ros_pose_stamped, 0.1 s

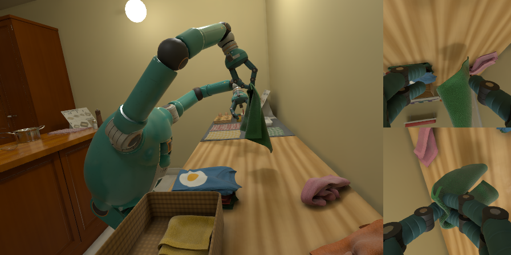R 545 -37 1141, 37 -10 -92, -90 21 -38, 0, tips 0 -12 145, 12 3 146, -12 4 147. L 516 219 990, 11 -71 -70, 99 -1 16, 50, tips 0 34 145, 12 -33 147, -12 -33 147. Base. Camera 512 -887 1156, -24 95 -18, 97 22 -12
right_pose: {position: {x: 0.5454, y: -0.0369, z: 1.1408}, orientation: {x: -0.608, y: 0.769, z: -0.158, w: 0.115}}
right_gripper: {position: 0.0000}
right_thumb: {thumb_x: 0.0000, thumb_y: -0.0120, thumb_z: 0.1449}
right_index: {index_x: 0.0115, index_y: 0.0028, index_z: 0.1461}
right_middle: {middle_x: -0.0115, middle_y: 0.0036, middle_z: 0.1473}
left_pose: {position: {x: 0.5160, y: 0.2194, z: 0.9898}, orientation: {x: 0.675, y: 0.627, z: -0.217, w: 0.323}}
left_gripper: {position: 0.0499}
left_thumb: {thumb_x: 0.0000, thumb_y: 0.0342, thumb_z: 0.1454}
left_index: {index_x: 0.0115, index_y: -0.0326, index_z: 0.1467}
left_middle: {middle_x: -0.0115, middle_y: -0.0331, middle_z: 0.1468}
base: {forward: 0.0000, left: 0.0000, turn_left: 0.000}

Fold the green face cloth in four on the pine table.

right_pose: {position: {x: 0.5396, y: -0.0340, z: 1.1396}, orientation: {x: -0.504, y: 0.847, z: -0.099, w: 0.135}}
right_thumb: {thumb_x: 0.0000, thumb_y: 0.0033, thumb_z: 0.1378}
right_index: {index_x: 0.0115, index_y: -0.0083, index_z: 0.1405}
right_middle: {middle_x: -0.0115, middle_y: -0.0101, middle_z: 0.1404}
left_pose: {position: {x: 0.5160, y: 0.2196, z: 0.9893}, orientation: {x: 0.675, y: 0.627, z: -0.218, w: 0.322}}
left_thumb: {thumb_x: 0.0000, thumb_y: 0.0344, thumb_z: 0.1454}
left_index: {index_x: 0.0115, index_y: -0.0325, index_z: 0.1467}
left_middle: {middle_x: -0.0115, middle_y: -0.0334, middle_z: 0.1468}
base: {forward: 0.0000, left: -0.0002, turn_left: 0.000}
